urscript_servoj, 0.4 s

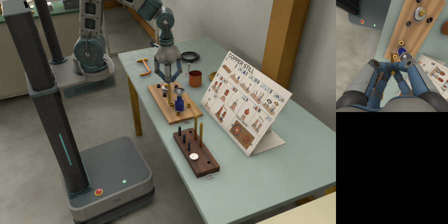R joints 91 -67 6 125 1 49 6, 333 -294 928, 1 -1 -100, 86 -51 1, 4, tips 0 -10 156, 12 0 157, 0 14 157, -11 0 157. Torso joints 579. Base. Camera -124 -1236 1534, 34 72 -60, 89 -46 -4
servoj([1.5932, -1.1661, 0.0964, 2.1814, 0.0100, 0.8533, 0.0975])
rq_move(248)
set_thumb([0.000, -0.010, 0.156])
set_index([0.012, 0.000, 0.157])
set_middle([0.000, 0.014, 0.157])
set_ring([-0.011, 0.000, 0.157])
set_torso([0.579])
set_base([0.000, 0.000, 0.0000])

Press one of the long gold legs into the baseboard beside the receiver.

servoj([1.5617, -1.2758, 0.1688, 2.2076, 0.0042, 0.7591, 0.1850])
rq_move(255)
set_thumb([0.000, 0.014, 0.139])
set_index([-0.024, 0.000, 0.127])
set_middle([0.000, -0.024, 0.126])
set_ring([0.026, 0.000, 0.127])
set_torso([0.578])
